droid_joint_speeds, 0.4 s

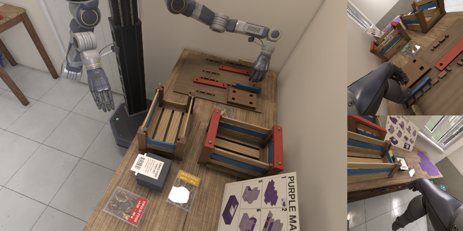R joints 82 28 -76 139 27 -104 18, 357 -234 194, 0 0 -100, 100 0 0, 96, tips 15 -12 123, 21 106 124, 4 106 125, -13 107 122, -28 104 102. L joints 77 65 -60 44 89 -91 -89, 429 555 113, 0 -1 -100, -63 78 -1, 18, tips 15 -30 124, 21 -63 125, 4 -63 126, -13 -64 122, -28 -66 109. Torso joints 575. Base. Camera 986 -271 826, -53 32 -78, 44 90 6

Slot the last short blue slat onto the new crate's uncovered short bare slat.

[0.00, 0.00, 0.00, 0.00, 0.00, 0.00, 0.00, 0.00, 0.000, 0.000, 0.000, 0.000, 0.000, 0.000, 0.000, 0.000, 0.000, 0.000, 0.000, 0.000, 0.000, 0.000, 0.000, -0.05, -0.08, 0.00, -0.13, -0.05, 0.09, -0.14, 0.81, 0.000, 0.000, 0.000, 0.000, 0.000, 0.000, 0.000, 0.000, 0.000, 0.000, 0.000, 0.000, 0.000, 0.000, 0.000, 0.000, 0.000, 0.000, 0.000]
